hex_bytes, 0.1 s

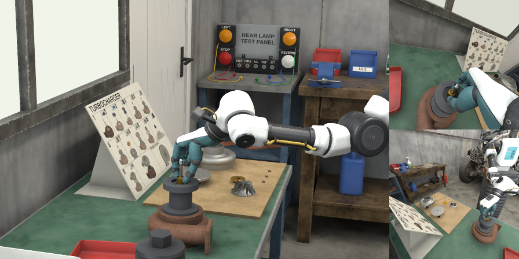R -22 498 1488, -23 97 -11, -66 -7 75, 8, tips 15 31 124, 16 63 125, 6 44 67, -10 41 59, -22 40 54. Base. Camera 655, 0 25 97, 100 -2 0

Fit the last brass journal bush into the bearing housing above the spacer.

7FF7FE7FB83E863817ED98008008008008008008017FC8158017F9813800800800800800800
